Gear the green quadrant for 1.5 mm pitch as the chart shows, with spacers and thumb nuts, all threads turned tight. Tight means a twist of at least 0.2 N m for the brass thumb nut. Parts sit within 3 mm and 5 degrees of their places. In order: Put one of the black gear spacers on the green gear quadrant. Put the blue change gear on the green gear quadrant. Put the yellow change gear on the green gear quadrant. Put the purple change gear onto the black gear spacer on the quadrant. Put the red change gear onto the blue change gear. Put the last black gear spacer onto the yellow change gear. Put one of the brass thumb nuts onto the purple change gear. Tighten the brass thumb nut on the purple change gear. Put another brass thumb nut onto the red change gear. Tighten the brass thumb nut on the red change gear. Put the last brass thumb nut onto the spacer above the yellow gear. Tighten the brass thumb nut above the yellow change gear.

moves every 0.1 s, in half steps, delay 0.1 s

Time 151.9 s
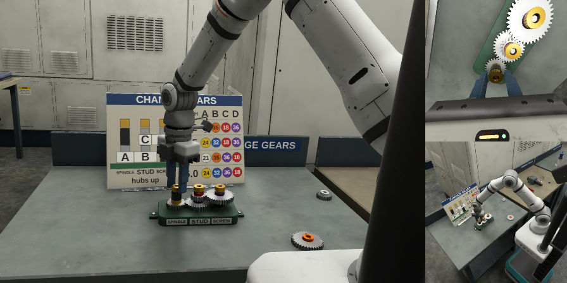C516 R484591456500600500576500435033e528468406

R502500499500380500500
R502500499498380501500
R500500500498380501500
R500500500498380501500
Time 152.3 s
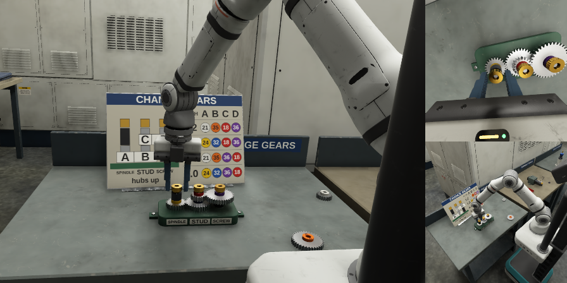C516 R484592456500600500599500513033e528468406

R500500500500380500500
R500498500500380500500
R500498500500380500500
R500500500498380501500
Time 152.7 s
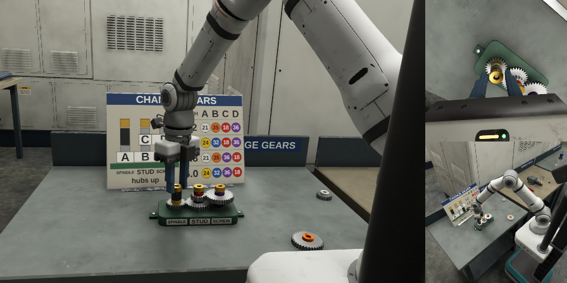C516 R484591456500600500557500582033e528468406

R500500500498380501500
R500500500500380503500
R500500500501382502500
R502500499500398500500
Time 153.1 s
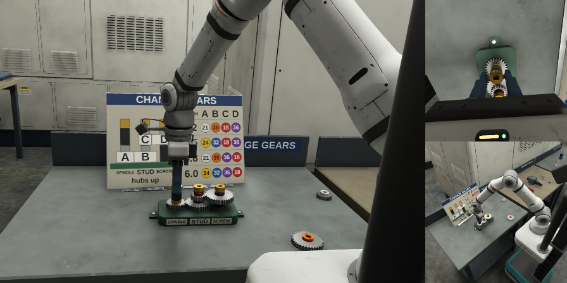C516 R484592456500600500477500597033e528468406

R500498500500424500483
R500500500500482500500
R500500500500538500500
R502500499500584500500
